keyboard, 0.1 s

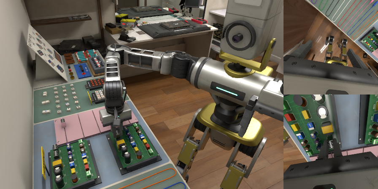R -97 588 576, 0 100 0, -92 0 -40, 15. L 265 313 274, 0 100 0, -75 0 66, 110. Base. Camera 639, 0 57 82, 100 0 0

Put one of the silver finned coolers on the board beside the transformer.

R> f2 x15
